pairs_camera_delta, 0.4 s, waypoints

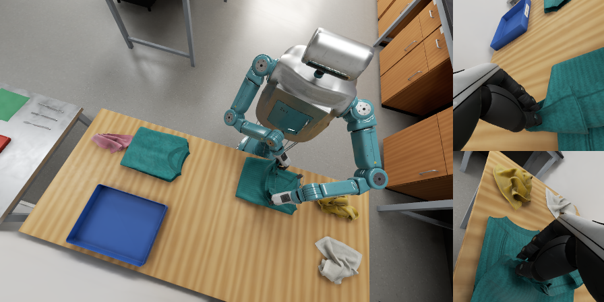R 297 75 1013, -8 36 93, 69 69 -21, 2, tips 14 36 125, 22 52 126, 4 54 126. L 247 255 932, -7 36 93, 97 -20 15, 0, tips 14 -35 125, 21 -50 125, 4 -50 126. Base. Camera 1887, 7 -36 -93

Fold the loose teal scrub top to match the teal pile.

R: position x=+35 y=+26 z=+34 rotation rx=-0.2 ry=+0.1 rz=-0.1 grip=-2 thumb thumb_x=+2 thumb_y=+19 thumb_z=-6 index index_x=-2 index_y=-11 index_z=-4 middle middle_x=+0 middle_y=-6 middle_z=-3 | L: position x=+36 y=+28 z=+37 rotation rx=+0.0 ry=+0.1 rz=+0.0 thumb thumb_x=+2 thumb_y=-15 thumb_z=-5 index index_x=-1 index_y=+10 index_z=-3 middle middle_x=+0 middle_y=+5 middle_z=-2
